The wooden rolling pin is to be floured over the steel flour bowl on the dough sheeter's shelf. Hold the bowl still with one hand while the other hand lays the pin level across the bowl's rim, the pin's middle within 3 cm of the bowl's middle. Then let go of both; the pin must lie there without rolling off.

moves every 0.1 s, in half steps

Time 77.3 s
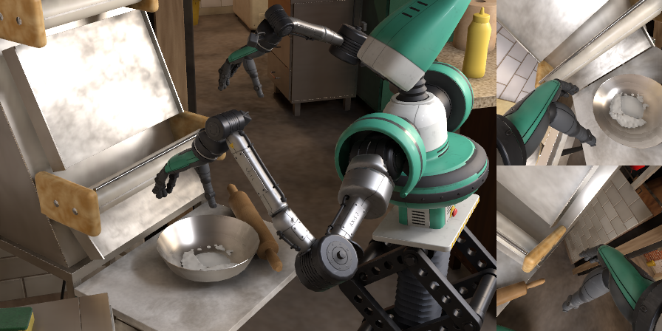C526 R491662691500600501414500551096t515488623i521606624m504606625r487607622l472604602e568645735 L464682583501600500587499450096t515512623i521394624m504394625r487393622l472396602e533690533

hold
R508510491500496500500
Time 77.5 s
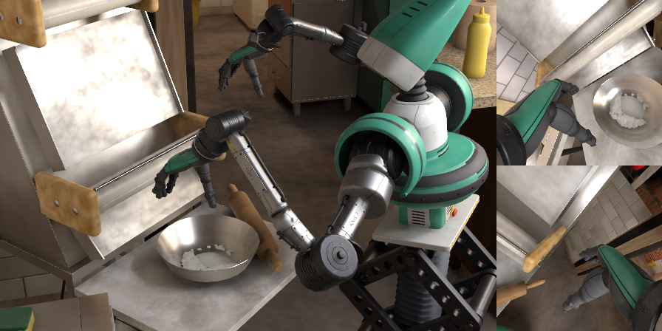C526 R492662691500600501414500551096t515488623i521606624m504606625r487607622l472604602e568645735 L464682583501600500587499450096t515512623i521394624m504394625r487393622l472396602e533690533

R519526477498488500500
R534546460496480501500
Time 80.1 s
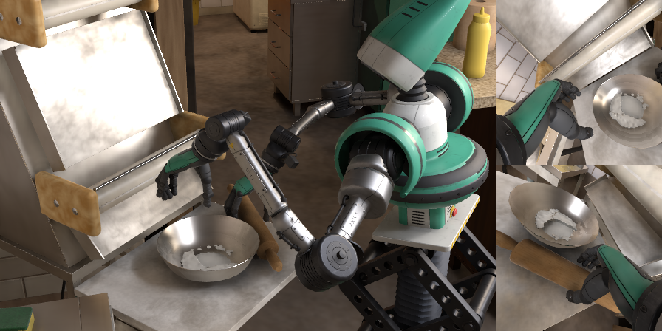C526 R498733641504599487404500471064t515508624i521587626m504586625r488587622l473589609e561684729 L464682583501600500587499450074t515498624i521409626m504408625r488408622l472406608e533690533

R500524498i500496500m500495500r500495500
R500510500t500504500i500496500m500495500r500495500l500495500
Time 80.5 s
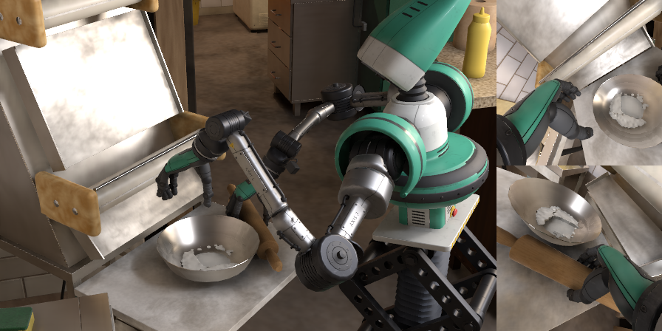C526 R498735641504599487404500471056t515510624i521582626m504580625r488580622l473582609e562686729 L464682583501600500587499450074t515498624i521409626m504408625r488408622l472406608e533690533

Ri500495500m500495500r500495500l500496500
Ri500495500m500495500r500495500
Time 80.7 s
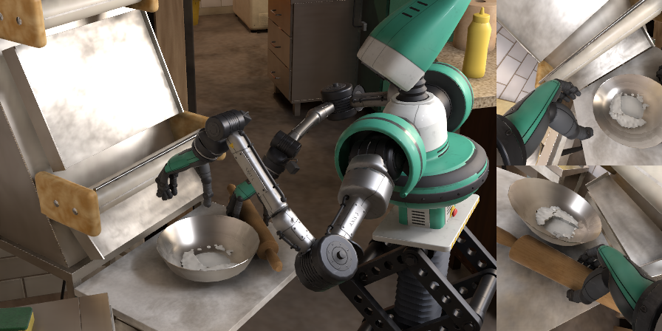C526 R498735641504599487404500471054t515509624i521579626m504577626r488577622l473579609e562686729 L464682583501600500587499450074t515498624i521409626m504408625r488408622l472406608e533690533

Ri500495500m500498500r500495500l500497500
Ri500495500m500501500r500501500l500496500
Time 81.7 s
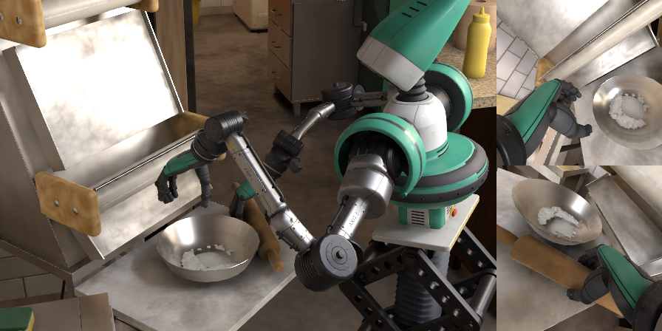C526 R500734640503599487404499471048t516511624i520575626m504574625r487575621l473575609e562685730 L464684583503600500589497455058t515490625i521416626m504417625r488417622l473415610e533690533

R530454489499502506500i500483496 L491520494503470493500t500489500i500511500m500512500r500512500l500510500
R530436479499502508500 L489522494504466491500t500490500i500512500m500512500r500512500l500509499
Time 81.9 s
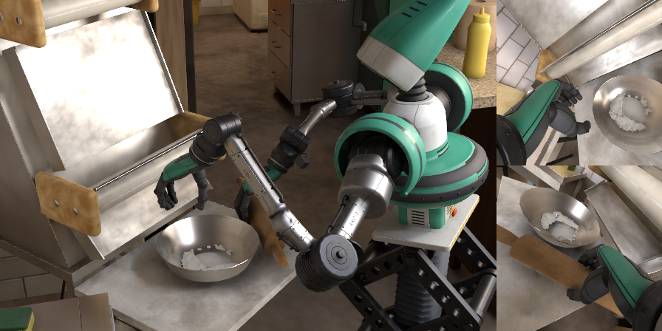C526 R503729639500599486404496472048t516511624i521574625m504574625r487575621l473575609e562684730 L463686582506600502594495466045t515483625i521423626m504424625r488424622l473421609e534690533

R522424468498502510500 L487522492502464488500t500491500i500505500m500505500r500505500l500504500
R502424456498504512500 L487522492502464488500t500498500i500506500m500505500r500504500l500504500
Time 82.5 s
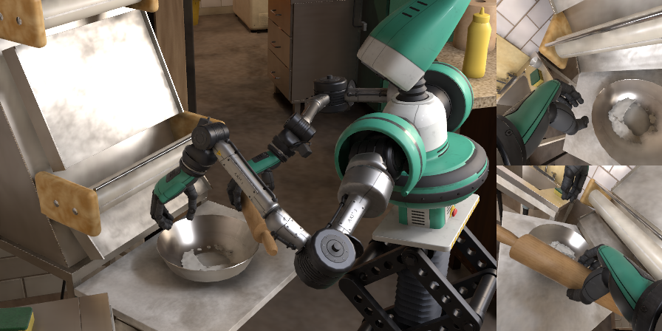C526 R496711622486598483404483477048t516511624i521574625m504574625r487574621l473575609e554676719 L458694580516598510598483505026t515473623i521433625m504432625r488430622l473428609e533687532

R435490443497504514500e473478436 L489522492502464490500i500499501m500499500
R433494445496504511500 L489522492502466490500m500499500
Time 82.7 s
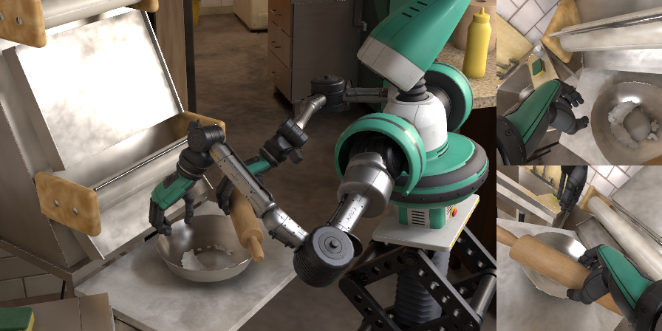C526 R488711616482597483405478478048t516511624i521574625m504574625r487574621l473575609e551674712 L457697579518597513596480519029t515475624i521432626m504431625r488430622l473428609e532686532

R431496446496504511500 L489524492502466490500i500499500
R436492451498504512500 L489524492502464488500
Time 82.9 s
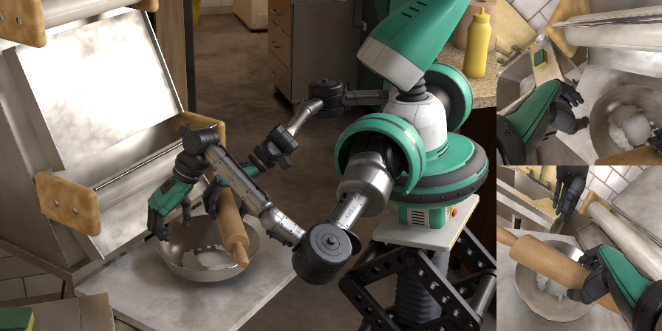C526 R480710610478596482405475480048t516511624i521574625m504574625r487574621l473575609e550673704 L456699578520597516592476531030t515476624i521431626m504431625r488430622l473428609e531685532

R447488459498502510500 L493524493504464489500
R459486470498502510500 L495522493504466491500
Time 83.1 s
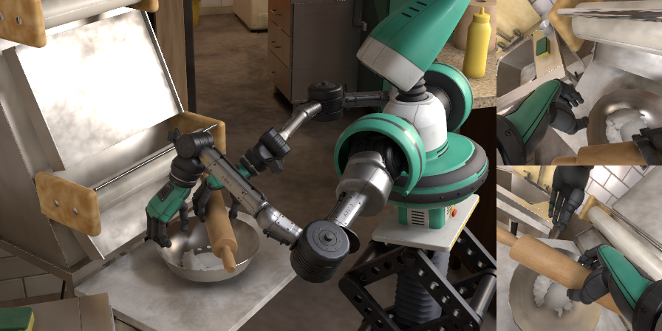C526 R475709606475595482406472480048t516511624i521574625m504574625r487574621l473575609e548673698 L455702578522595521586471542030t515476624i521431625m504431625r488430622l473428609e530683532

R469484480 L495524493502466490500
R482488488497502504500 L497524493502466490500
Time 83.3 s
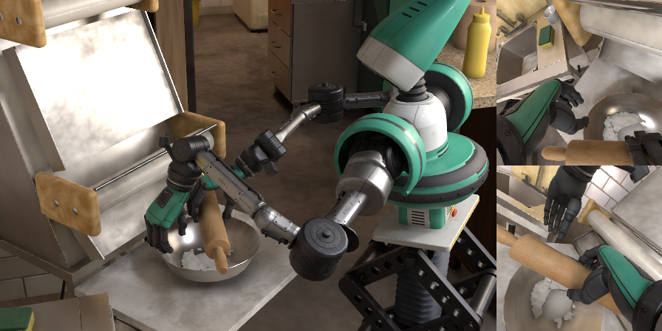C526 R472708604473595481407470481048t516511624i521574625m504574625r487574621l473575609e548672694 L455705577523594524579468553030t515476624i521431625m504431625r488430622l473428609e529682532

L499524494502466490500
R500496502500500502500 L501526494502464488500e494480499
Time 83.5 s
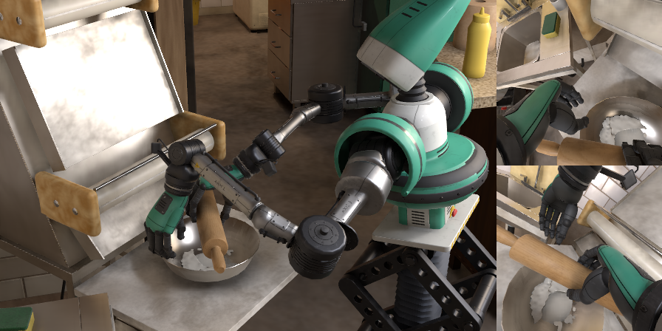C526 R471708603473594481407469482048t516511624i521574625m504574625r487574621l473575609e548672693 L454708576523593528570464562030t515476624i521431625m504431625r488430622l473428609e529681533

R502496502t499531494 L503526494504464489500
L503522494504468491500
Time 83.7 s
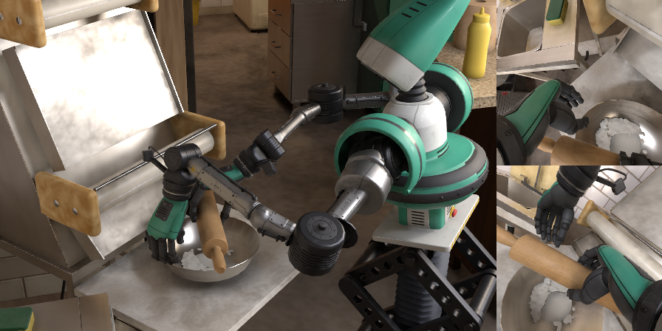C526 R471708604473594481407469481048t515511624i521574625m504574625r487574621l473575609e548672693 L455711576523592533559461570030t515476624i521431625m504431625r488430622l473428609e528679532

L505520497501474492500
L505516497501478494500
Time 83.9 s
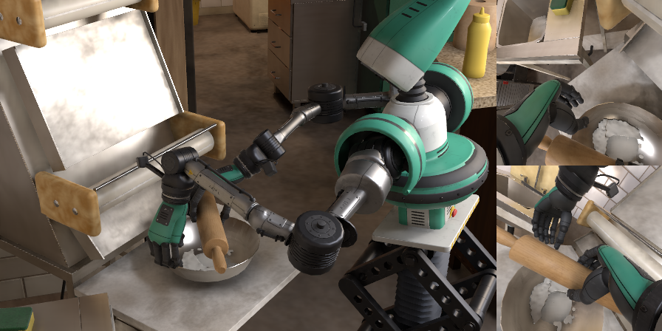C526 R471708604472594481407469481048t515511624i521574625m504574625r487574621l473575609e548672693 L455713575522591535551459575030t515476624i521431625m504431625r488430622l473428609e528678533

L507512497501484496500
L504506499500490498500
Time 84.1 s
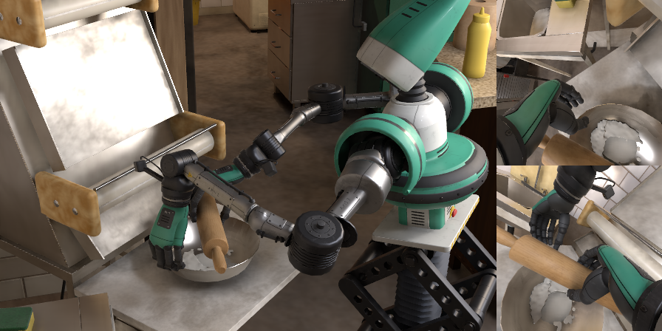C526 R471708604472594481407469481048t515511624i521574625m504574625r487574621l473575609e548672693 L455714575521591536546458578030t515476624i521431625m504431625r488430622l473428609e528679533

hold
hold
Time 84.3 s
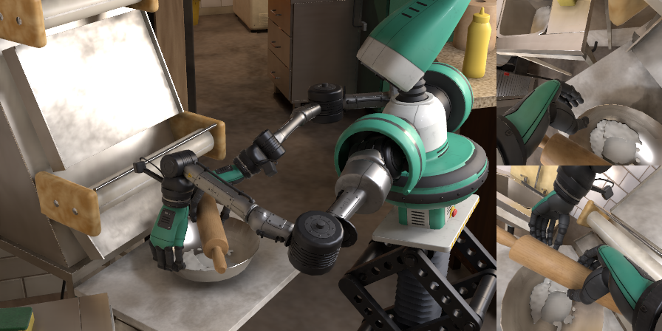C526 R471708604472594481407469481048t515511624i521574625m504574625r487574621l473575609e548672693 L455714575521591537546458578030t515476624i521431625m504431625r488430622l473428609e528679533

hold
hold
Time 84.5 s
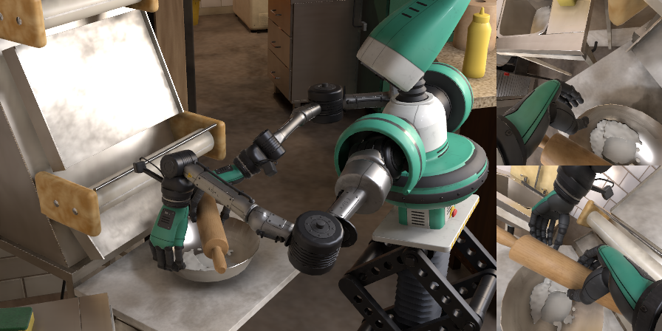C526 R471708604472594481407469481048t515511624i521574625m504574625r487574621l473575609e548672693 L455714575521591537546458578030t515476624i521431625m504431625r488430622l473428609e528679533

hold
R504494501 L504498501
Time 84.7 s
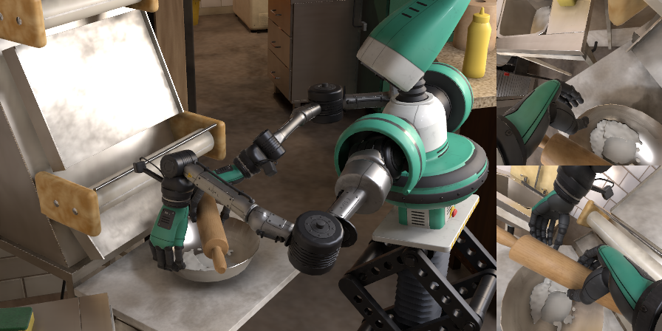C526 R471708604472594481407469481048t515511624i521574625m504574625r487574621l473575609e548672693 L455714575521591537546458578030t515476624i521431625m504431625r488430622l473428609e528679533

hold
hold
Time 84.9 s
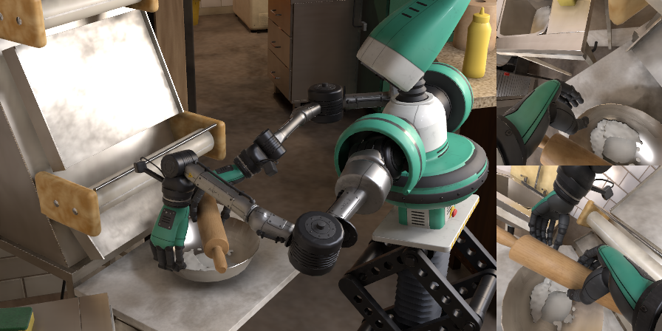C526 R472708604472594481407469481048t515511624i521574625m504574625r487574621l473575609e548672693 L456714575521591537546458578030t515476624i521431625m504431625r488430622l473428609e528679533

L502500502
L503520507
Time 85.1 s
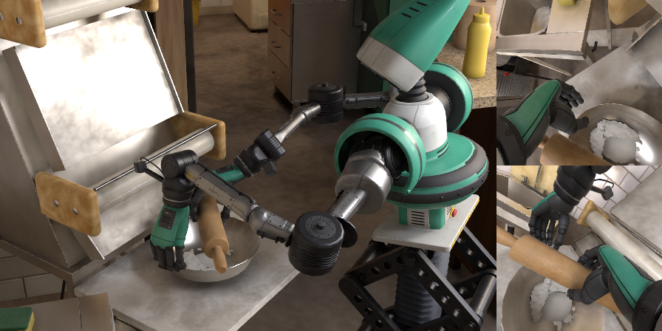C526 R472708604472594481407469481048t515511624i521574625m504574625r487574621l473575609e548672693 L456715575521591537546458578030t515476624i521431625m504431625r488430622l473428609e528679533

L504540511500500498500
L507548516
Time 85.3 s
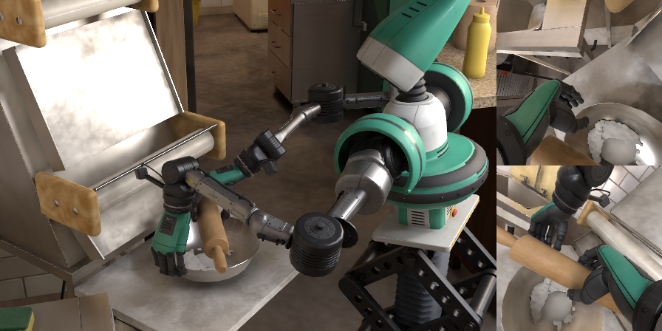C526 R472708604472594481407469481048t515511624i521574625m504574625r487574621l473575609e548672693 L456720577522590537545457578030t515476624i521431625m504431625r488430622l473428609e528679532

L509546516t500497500i500503500m500502500r500503500l500503500
L510536514t500495500i500505500m500504500r500505500l500505500
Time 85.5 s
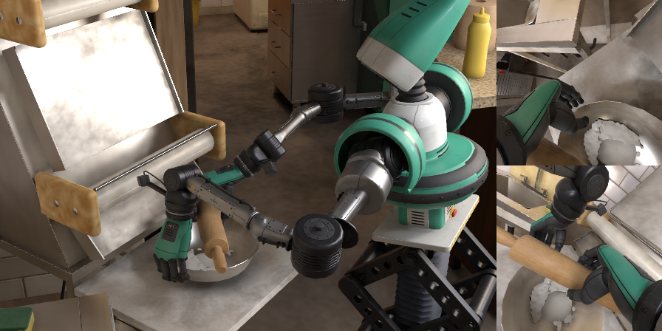C526 R471708604472594481407469481048t515511624i521574625m504574625r487574621l473575609e548672693 L457725578522590537545457578027t515474624i521433625m504432625r488432622l472430609e529680532

L506522509i500505500m500504500r500505500l500505500
L503510505t500496500i500506500m500504500r500505500l500505500
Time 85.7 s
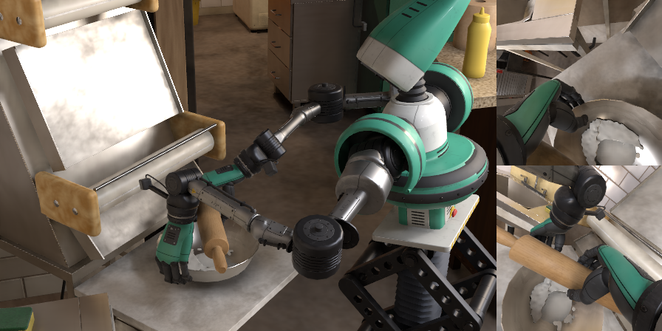C526 R472708604472594481407469481048t515511624i521574625m504574625r487574621l473575609e548672693 L458727579522590537545457578021t515471624i521436626m504435625r488435622l472433609e529681532

Lt500496500i500505500m500504500r500505500l500505500
Lt500496500i500506500m500504500r500505500l500505500
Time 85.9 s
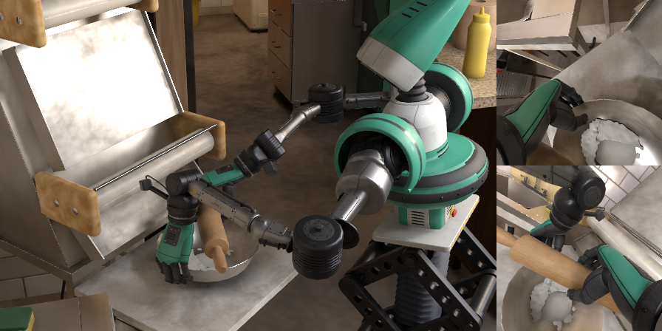C526 R472708604472594481407469481048t515511624i521574625m504574625r487574621l473575609e548672693 L458727579522590537545457578015t515469624i521440626m504437625r488438622l472436609e529681532

Lt500496500i500506500m500504500r500505500l500505500
Lt500496500i500506500m500504500r500505500l500505500
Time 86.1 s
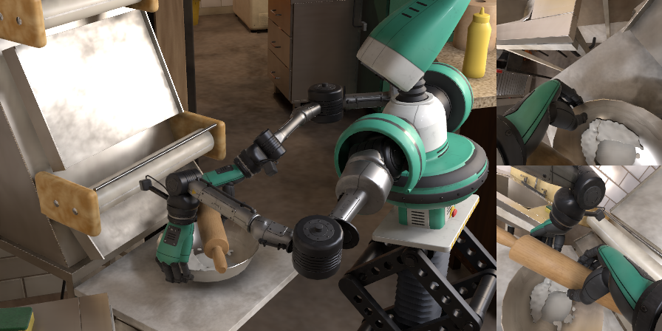C526 R472708604472594481407469481048t515511624i521574625m504574625r487574621l473575609e548672693 L458727579522590537545457578010t516466624i521443626m504440625r488441622l472440609e529681532

Lt499496500i500506500m500504500r500505500l500506500
Lt499496500i500506499m500504500r500505500l500506500
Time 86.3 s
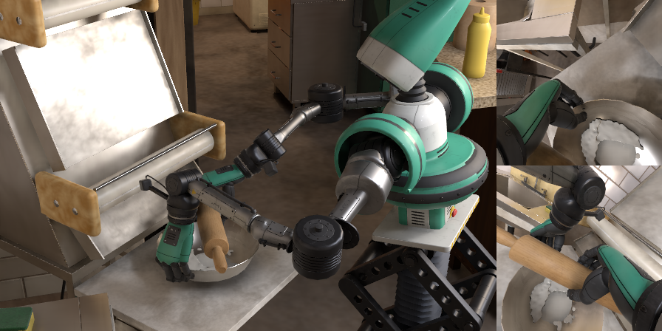C526 R472708604472594481407469481048t515511624i521574625m504574625r487574621l473575609e548672693 L458727579522590537545457578005t515464624i521446626m504442625r488445622l472443609e529681532

Lt500495500i500502499m500505500r500505500l500505500
Lt500495500m500505500
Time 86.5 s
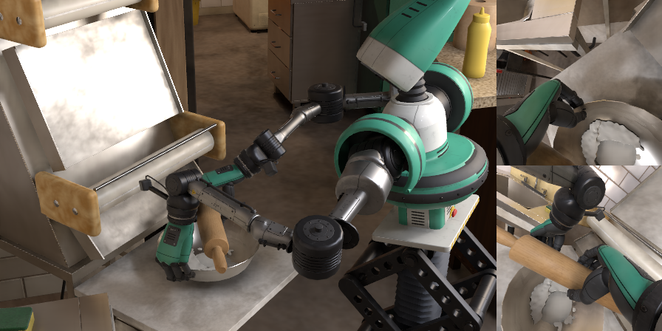C526 R471708604472594481407469481048t515511624i521574625m504574625r487574621l473575609e548672693 L458727579522590537545457578001t515462625i521447625m504445625r488448622l472446609e529681532

Lt501500500m500505500
Lt500497499i500502500m500500499r500504500l500503500
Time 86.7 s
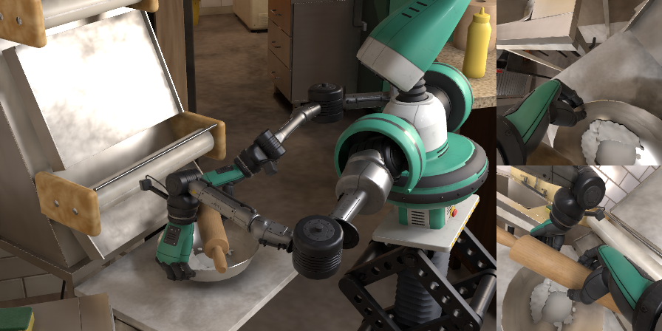C526 R472708604472594481407469481048t515511624i521574625m504574625r487574621l473575609e548672693 L458727579522590537545457578001t515462625i521447625m504446626r488449622l472447609e529681532

Lt501493498i500505499m500501499r500503500
Lt501488496i499506498m500501498
